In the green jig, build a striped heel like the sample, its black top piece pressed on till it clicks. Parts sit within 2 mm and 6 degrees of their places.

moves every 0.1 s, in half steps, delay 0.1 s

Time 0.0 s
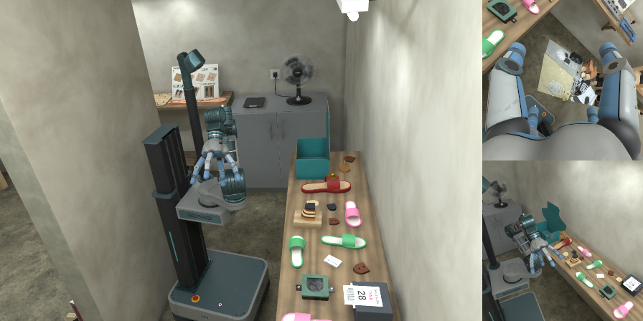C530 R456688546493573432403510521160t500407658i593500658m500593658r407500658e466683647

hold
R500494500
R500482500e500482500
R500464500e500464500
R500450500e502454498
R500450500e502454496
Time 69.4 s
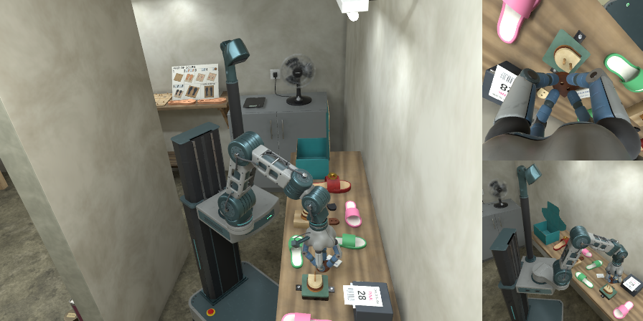C530 R546739476507600495532502595030t500478657i523500657m500527657r478500657e490644520

R476522490504482510500
R492528496502494504500
hold
hold
hold
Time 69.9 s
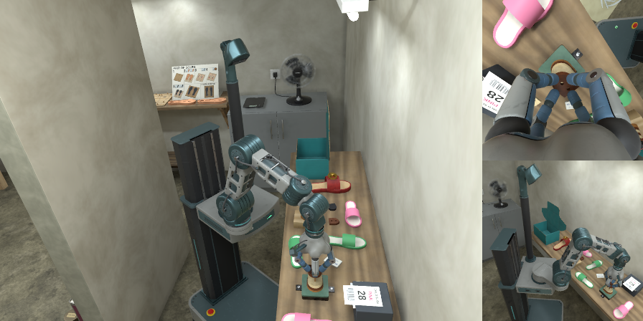C530 R539742473500600500515500599030t500478657i523500657m500527657r478500657e491645517

R500502498500502500500
R500504496500504500500
R500504496
R500502498
R498502498
hold
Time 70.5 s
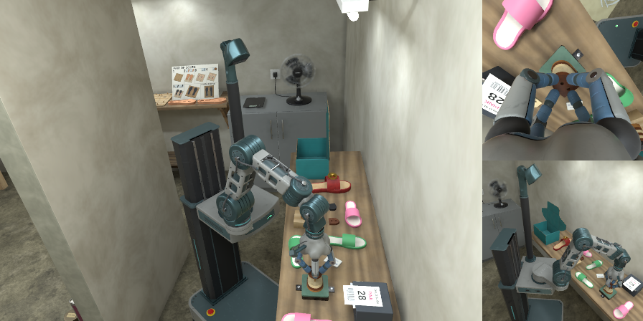C530 R539742473500600500517500599030t500478657i523500657m500527657r478500657e491646516

R500500500500502500500
hold
R500500500
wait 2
R500502500
hold
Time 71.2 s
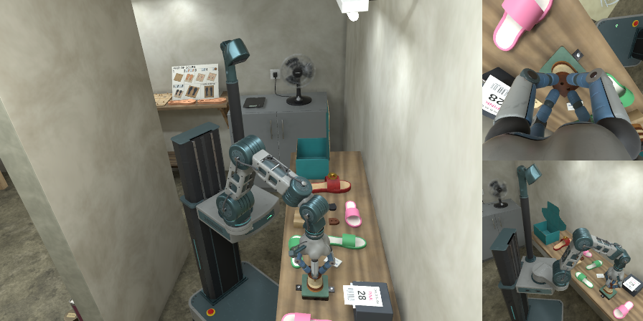C530 R539743472500600500518500598030t500478657i523500657m500527657r478500657e491646516

R500506500
R500510500
R500514500
R500516500
hold
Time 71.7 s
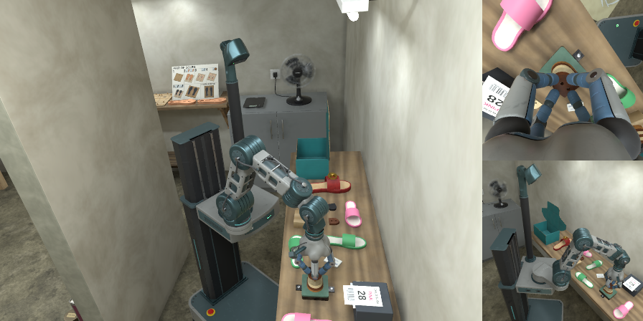C530 R539744472500600500518500598030t500478657i523500657m500527657r478500657e492646516

R500518500
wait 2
R500510500
R500502500
R500496500
R500490500
hold
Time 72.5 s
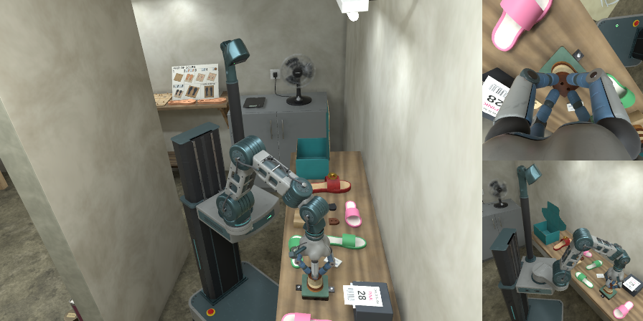C530 R539744472500600500518500598030t500478657i523500657m500527657r478500657e491646516

hold
hold
hold
R500502502
R500508502
R500510500
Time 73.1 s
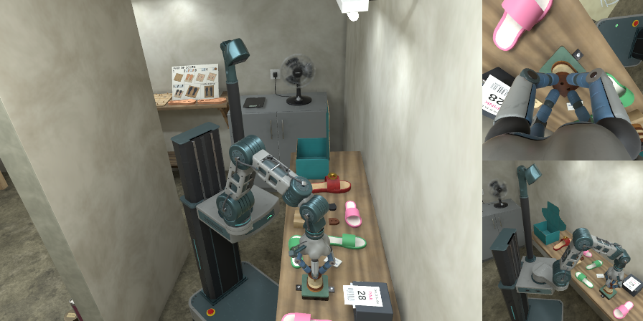C530 R539743473500600500518500598030t500478657i523500657m500527657r478500657e491646516

R500514500
R500514500
R500510500
R500504500498500500500
hold
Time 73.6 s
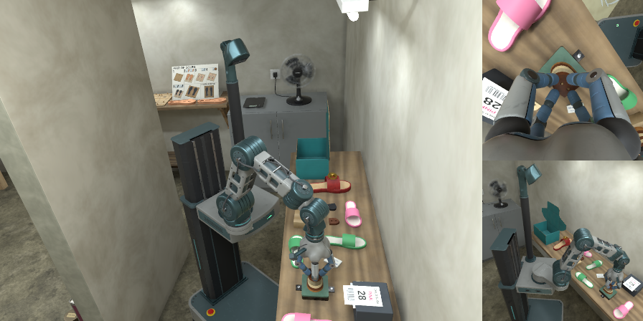C530 R539746473500600500518500598030t500478657i523500657m500527657r478500657e492646515

hold
R500510500
R500520502
R500524504
R500522504500498500500
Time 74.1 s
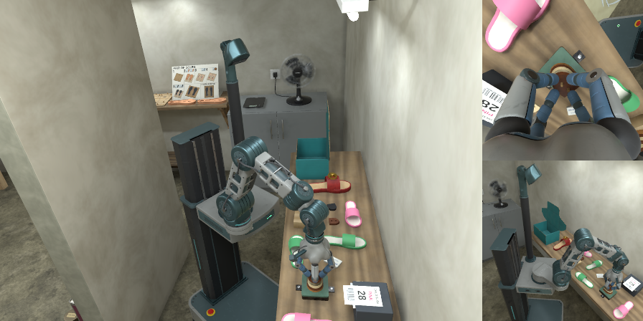C530 R539749473500600499518501598030t500478657i523500657m500527657r478500657e493646515

R500514502
R502508500
hold
hold
R500500502t500517491
R500498502t500511494i481500490m500481491r518500490
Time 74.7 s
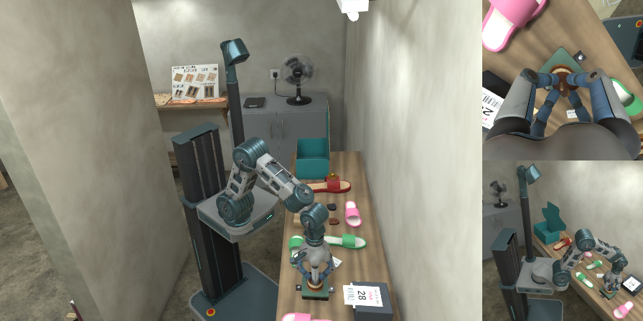C530 R539751473500600500517500599030t500478657i523500657m500527657r478500657e494647514

Rt500499498i497500497m500495497r502500497
R500496500t500490500i508500500m500505500r491500500
R500492500t500489501i511500501m500507501r488500501
R500486500t500490502r488500502
R500474500t500497501i505500501m500504501r494500501
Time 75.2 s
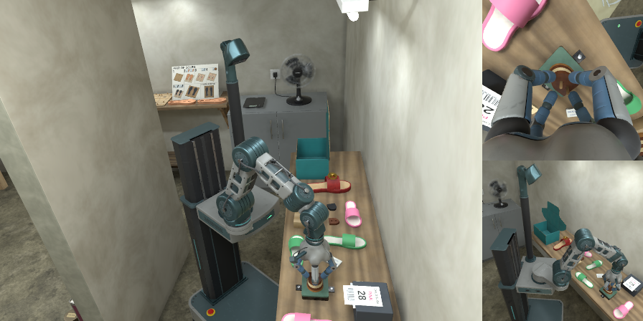C530 R539750474500600500517501599040t500470657i528500657m500529657r472500657e494647515

R500464500r499500500
R500462500
R500468498
R500482498
hold
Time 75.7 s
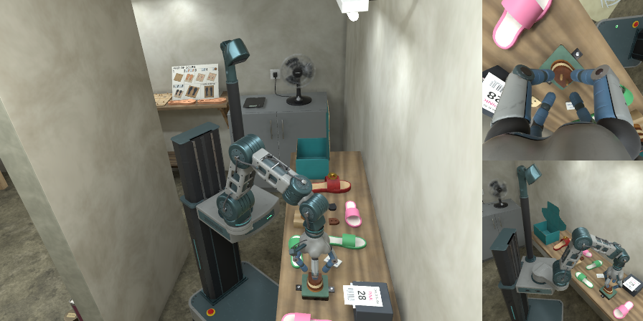C530 R539742473500600499517501599047t500467658i533500658m500533658r467500657e491645517

hold
hold
R526496504492512496500t500513500i488500500m500488500r512500500
R556496506482524492500
R586504513472534484500t500513500i487500500m500487500r512500500
R602514515464540480500t500509500i487500500m500487500r513500500
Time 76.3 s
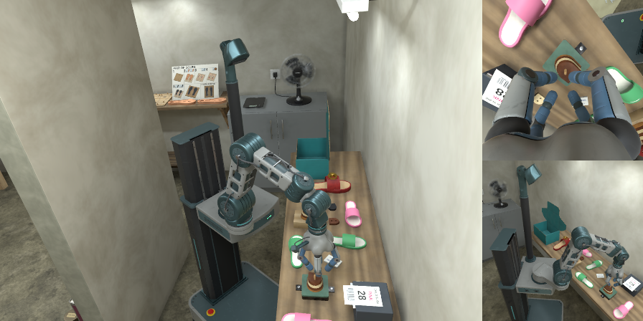C530 R542741473502600496523504597036t500473658i528500658m500528658r472500658e493645519

R608524517458544478500i494500500m500494500r508500500
R610530517456546482500t500506500i494500500m500494500r506500500
R602532515458542490500t500504498i495500498m500495498r504500498
R590526515462536496500t500508496i487500494m500487494r511500494
R564518513470528500500t500501500i499500500m500498500r501500500
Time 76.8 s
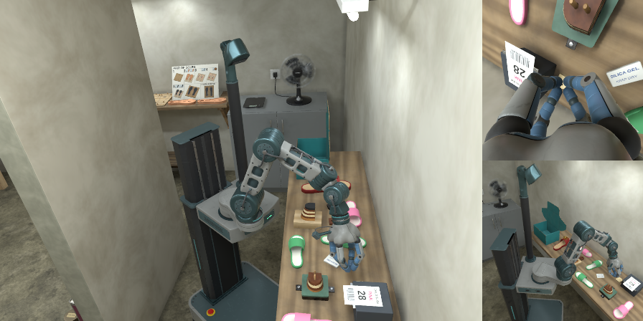C530 R571747477508590458561529574008t500487658i514500658m500514658r486500657e513647528

R540510508480518502500t500499501m500501501r500500501
R520506502490510502500i501500501
hold
hold
hold
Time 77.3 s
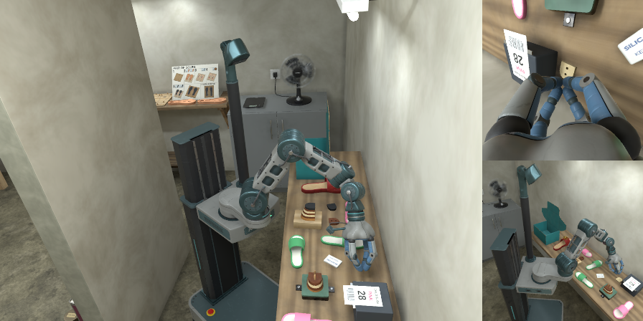C530 R581749478500583445571539559006t500487658i513500658m500513658r487500657e530653534

hold
R500520482
R500540464500498502500
R498550462
R498548472
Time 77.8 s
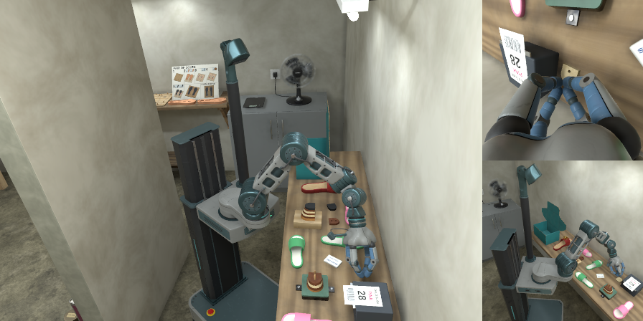C530 R581753474500583444570540559007t500487658i513500658m500513658r487500658e532655532

R500536482
R500524492
R500514500
R500512502500500500500
R502512512
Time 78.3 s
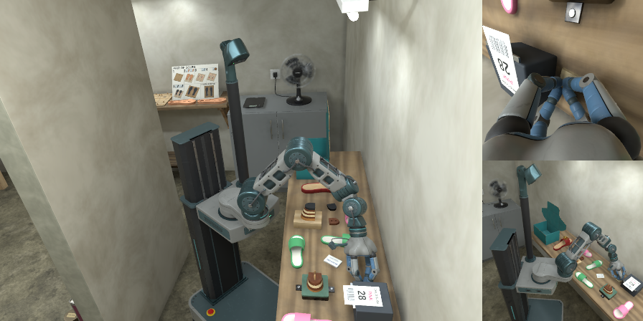C530 R581761470500583444570540559005t500487658i511500657m500511657r487500658e536659529

R504510524i502500501
R506510540
R508510548m500503502
R510510550i503500502
R510510548i504500502m500504502
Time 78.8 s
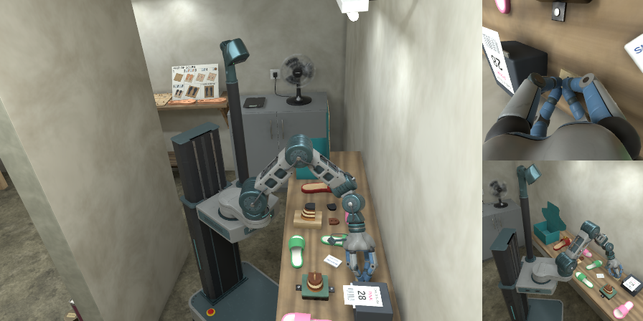C530 R582761478501582443571540559004t500487658i511500656m500511656r487500658e537658532

R508510542i505500502m500505502
R506508536i506500502m500506502
R504496524m500506503
R502486512i506500503m500506503
R500486502
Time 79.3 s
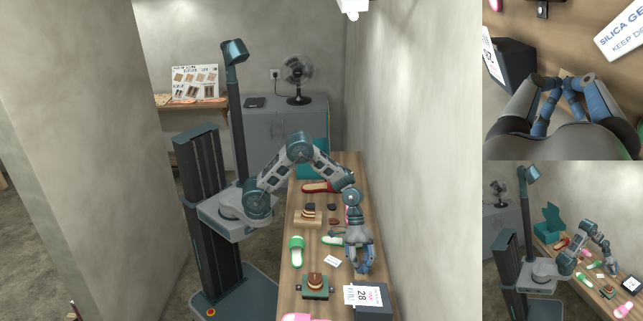C530 R584760486500583444570540559008t500487658i514500658m500514658r487500658e538657538

Ri499500500m500499500
Ri497500499m500498499
Rm500497499
hold
R500494500502498502500t500488500i510500499m500510499r488500500
R500484500504494504500t500477500i522500499m500523499r477500500
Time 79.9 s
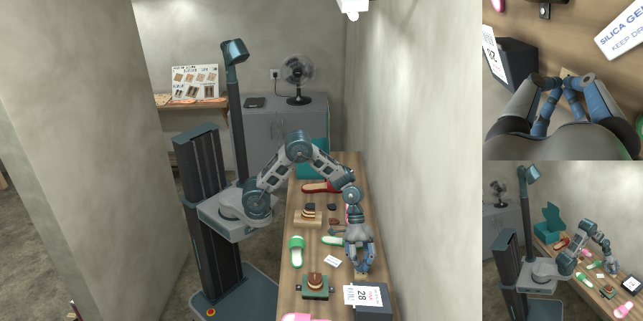C530 R584759486500583444570540559008t500487658i514500658m500514658r487500658e537657538

R500480498514486508500t500479500
R498486496530474514500i514500500m500514500
R498492490544464516500
R498496490550460516500
R498494490552458512500
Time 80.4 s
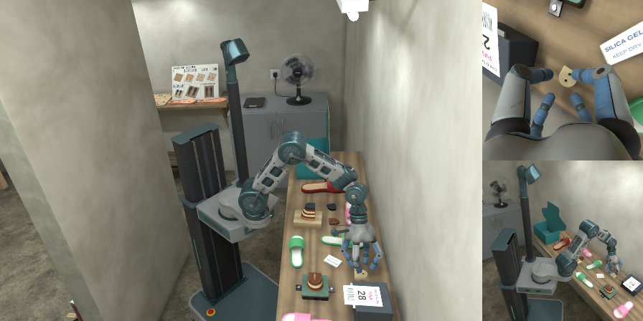C530 R584756485500594465551530580052t500464658i535500657m500536658r465500658e531654532

R500492492550458508500
R498498492540464504500
R498508494528472500500
R498510496516484500500
R498506498
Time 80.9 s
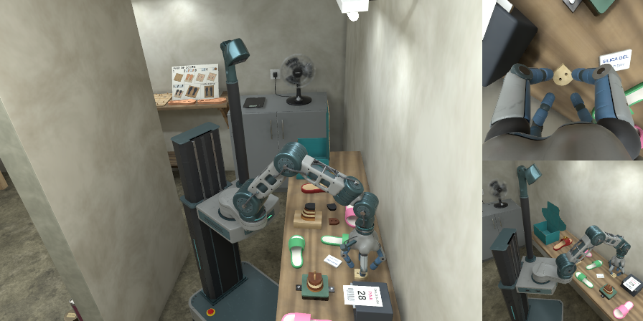C530 R583756485500600498522502598053t500464658i536500657m500536658r464500658e527657518

hold
hold
hold
R500514498500502498500t500505500i495500500m500495500r505500500
R500528496502504498500
R500528496t500505500i495500500m500494500r505500500
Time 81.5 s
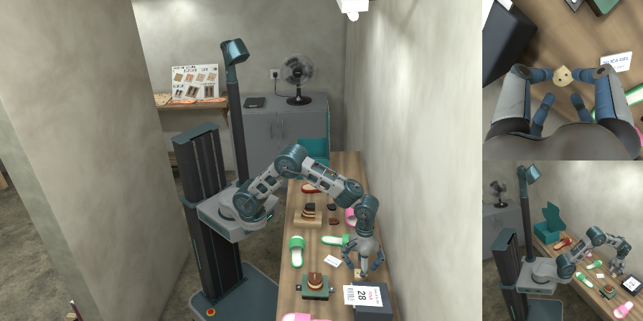C530 R583757485500600500521500598051t500465658i535500657m500535658r465500658e528658516

R500518498500504500500t500505500i495500500m500494500r505500500
R500510500t500505500i495500500m500495500r505500500
R500508500t500505500i495500500m500494500r505500500
R498506500t500505500i495500500m500494500r505500500
R498506500t500505500i495500500m500494500r505500500
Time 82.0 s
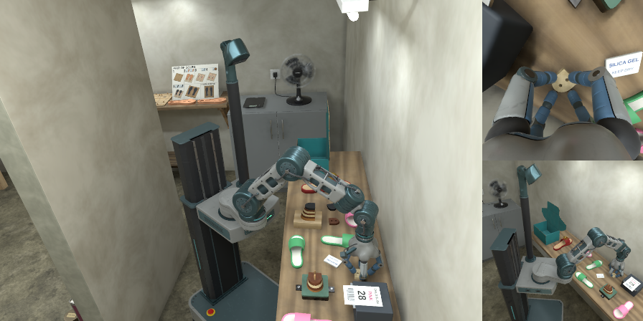C530 R583762484500600500524500597034t500473658i527500657m500527658r473500658e529660515

R500506500t500506500i495500500m500494500r505500500
Rt500506500i495500500m500494500r506500500
Rt500506500i495500500m500494500r506500500
R500510500t500504498i495500498m500495498r505500498
Rt500511494i485500492m500485492r515500492
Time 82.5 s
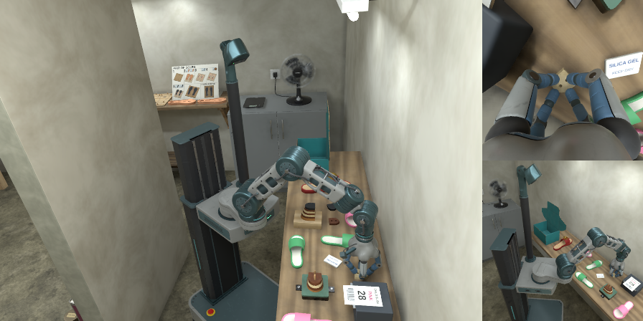C530 R583762484501600500524500597023t500479658i523500658m500521658r477500658e529660515

Rt500517490i475500486m500475485r525500485
Rt500519489i472500484m500472483r528500483
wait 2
R498488500
R494468498500506498500
R470448494496528492500e446466510
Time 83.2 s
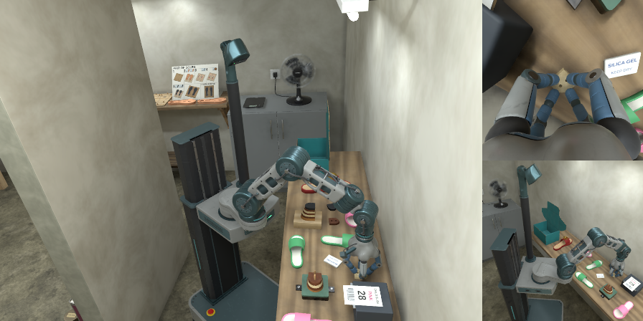C530 R583760484500600500524500597023t500479658i523500658m500521658r477500658e529660515

R444444488492554486500
R422452483492574480500
R412462481496584480500
R406464479502590486500
R406460479508592492500
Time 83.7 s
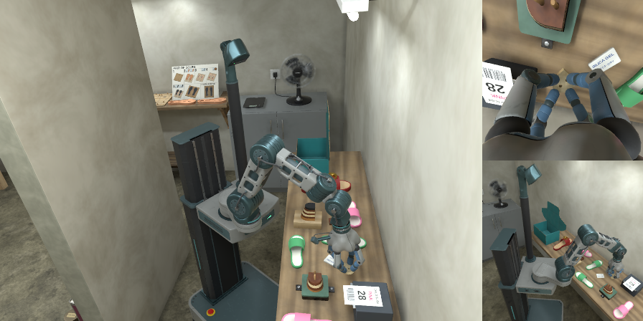C530 R566748480513599491573496568023t500479658i523500658m500521658r477500658e508648519

R406456479514590500500
R410456479518588508500
R422468481518578512500
R436482485516562514500
R458506490510540510500
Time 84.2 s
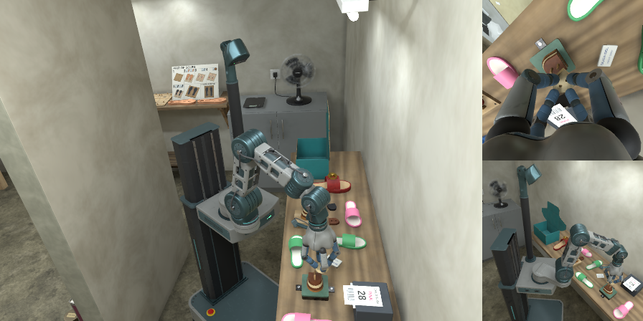C530 R543738475504600496600495497023t500479658i523500658m500521658r477500658e493643523

R480524494506520506500
R494522498
hold
hold
hold
R502504500
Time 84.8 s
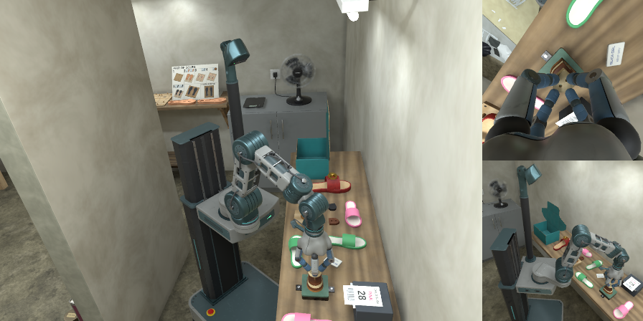C530 R539742474500600500599500484023t500479658i523500658m500521658r477500658e494644521

R502508500500502500500
R500510502
R500512500
R500514500
R500514500
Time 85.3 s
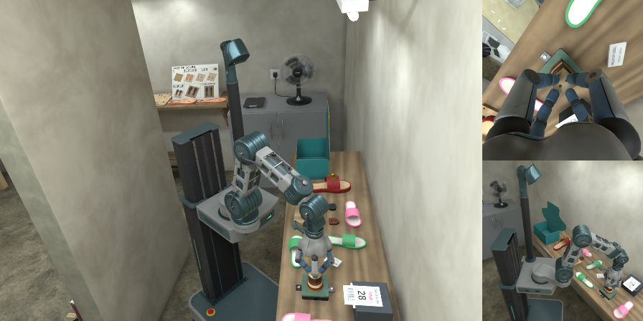C530 R539744474500600500599500483023t500479658i523500658m500521658r477500658e495644520

R500510500
R500504500
hold
hold
R500506500
R500512500
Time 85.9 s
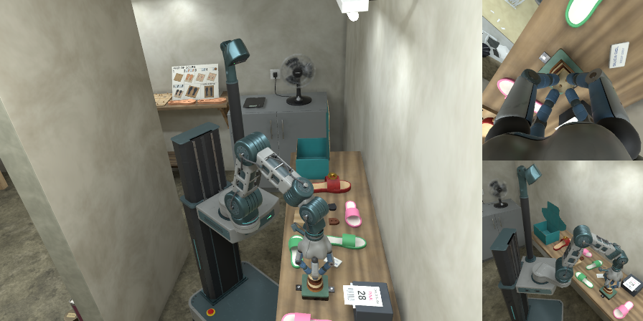C530 R539746474500600500599500483023t500479658i523500658m500521658r477500658e496645520

R500514502
R500514502
hold
R500506500
hold
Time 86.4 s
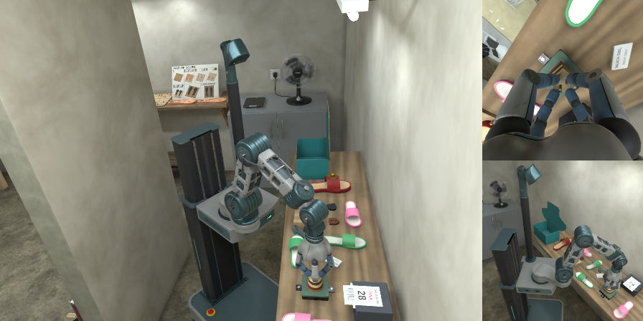C530 R539749474500600500599500483023t500479658i523500658m500521658r477500658e497645519

hold
R500500500t500519490r528500484
R500498500t500513493i480500489m500480489r520500489
Rt500501498i495500496m500496496r505500496
R500496500t500492500i505500499m500508499r494500499
R500492500t500491501i507500500m500510500r492500500
R500488500t500491501i508500501m500511501r491500501
R500480500t500497500i504500501m500505501r496500501
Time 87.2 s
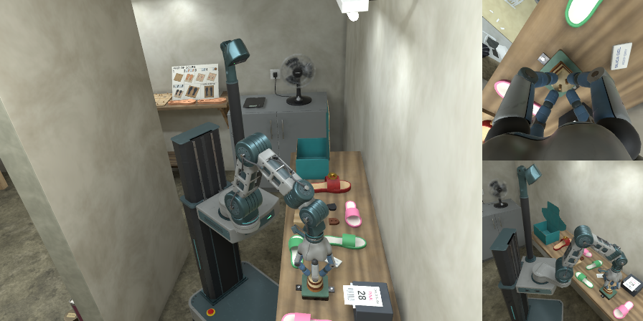C530 R539748474500600500599500483034t500473657i526500657m500525657r474500657e496645519

R500474500m500501500r499500500
R498472500
R498474500
R500484500
hold
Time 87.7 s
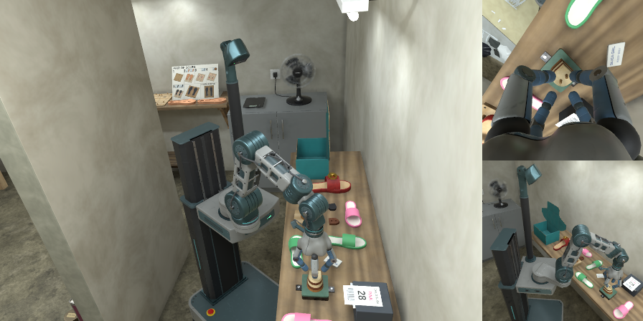C530 R539742474500600499599500483042t500470657i530500658m500530658r470500657e494644521

hold
R500500500
hold
R506498514498494498500t500512500i488500500m500488500r512500500
R518494538496486492500
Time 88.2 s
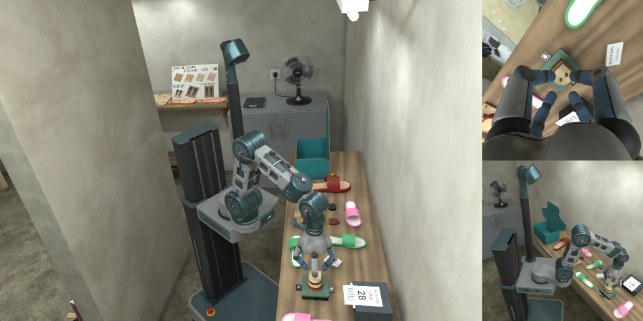C530 R539741475500600499599499483041t500470657i530500658m500530658r470500657e494644521

R535490568492476486500t500512500i487500500m500487500r512500500
R553488594488466480500t500502499i496500499m500497499r503500499
R565490611486460478500t500508497i488500495m500489495r511500495
R567494615486458478500t500505500i495500500m500495500r505500500
R567500617488456478500t500503501m500497501r503500501
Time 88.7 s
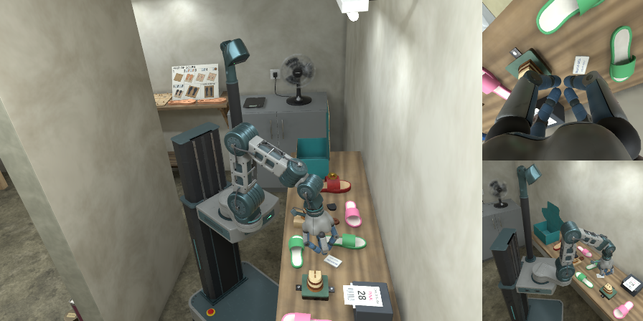C530 R552739496517598492598484511010t500485656i514500656m500514656r485500655e487641533

R565504619490456480500t500501501m500499502r500500502
R561508620494458486500t500505497i492500496m500492496r507500496
R557514622500458492500t500501500i499500500m500499500r501500500e522498494
R551518618510458500500t500505498i491500496m500492496r508500497e544496486
R541520610522460510500t500501500i496500499m500497499r502500500
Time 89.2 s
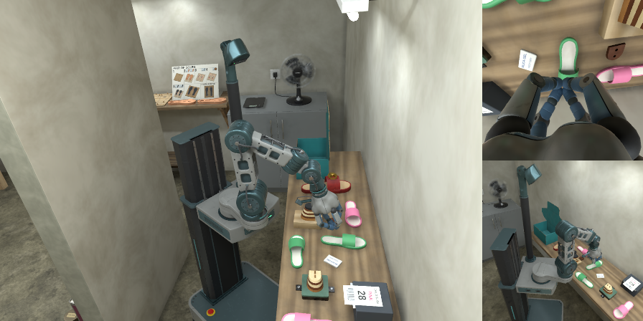C530 R568741528532595497584474548005t500488657i512500657m500512657r488500656e485641539

R535522598532464518500t500500501i501500501m500501501r499500501
R529522580536468522500t500499501r499500501
R522520558538474524500i501500500
R516520544536478524500
R512516532532484520500
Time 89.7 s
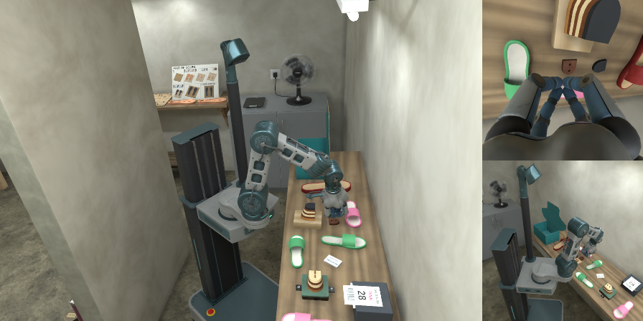C530 R575746551511595530572472563007t500487658i513500658m500513658r487500658e507643536

R510512520524490514500
R506506510514494508500
hold
hold
R498500498502500500500
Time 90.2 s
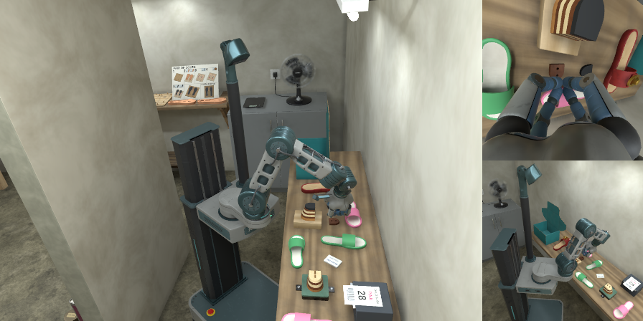C530 R576748556499590543570470564007t500487658i513500658m500513658r487500658e521648532

hold
hold
R500522514
R500544526
R500554530
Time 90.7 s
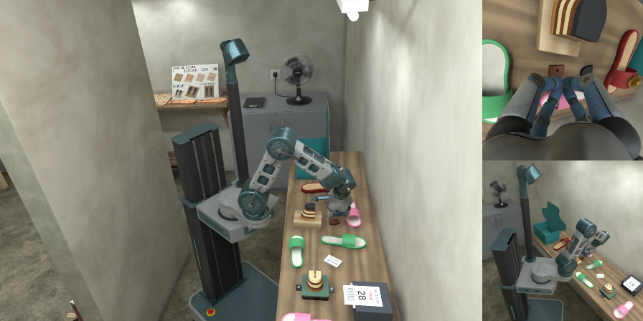C530 R576751557499590544570469564007t500487658i513500658m500513658r487500658e522649532

R498550522
R500538512
R500526506
R500516502
R500510498
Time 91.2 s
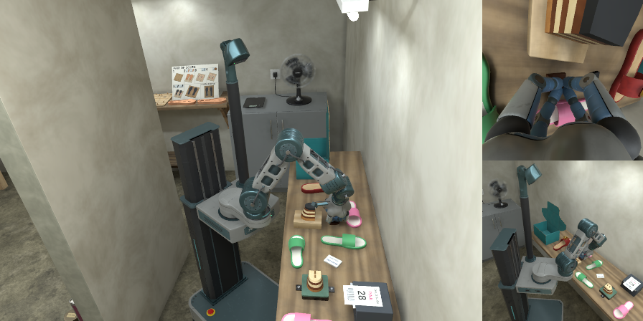C530 R576761561499590544570469564005t500489657i513500658m500513658r487500658e528652533

R500510488500502500500t500498501
R500510474
R500510458t500497502
R502510450t500496502
R502510454
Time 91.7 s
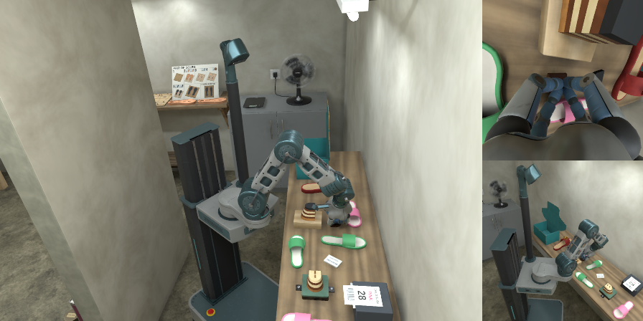C530 R576761558500590544570468564004t500490656i513500658m500513658r488500657e528652531

R502508462t500495503
R500496474t500494503
R500486488
R500486498t500495503
Rt500499500
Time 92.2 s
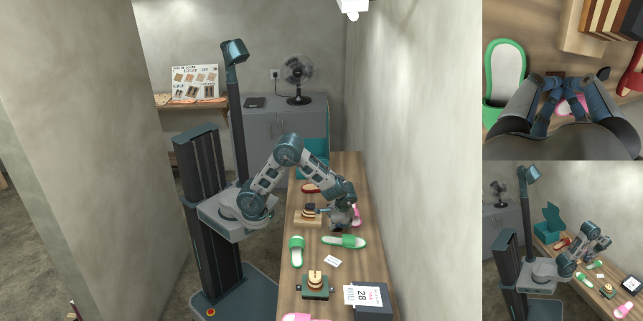C530 R576760550500590544571469564009t500485659i513500658m500513658r487500658e527653527

Rt500502499
Rt500503498
hold
R500494500498498500500t500490500i511500500m500511500r489500500
R498484500496496498500t500486500i514500500m500514500r485500500
R500482502490484492500i513500500
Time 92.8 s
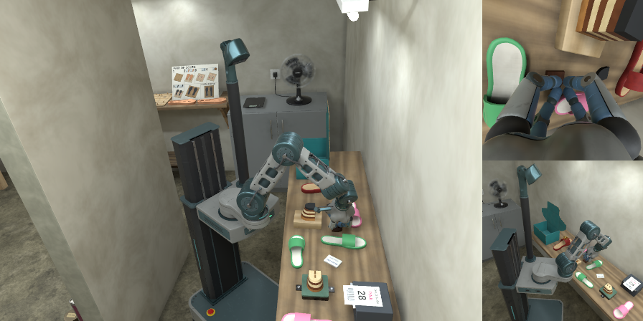C530 R577758550500590543570469565017t500481658i517500658m500518658r483500658e526652527

R500486502478464486500
R500492502466450484500
R500492504458446486500
R500492504458446488500
R500494502462448492500
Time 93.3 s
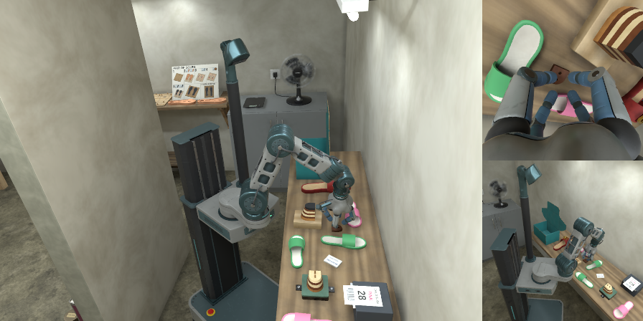C530 R576755550500598519538482591035t500473658i527500658m500527658r472500658e521648536

R500498502470458496500
R500506500480472498500
R498510500488484500500
hold
R500502500498498500500
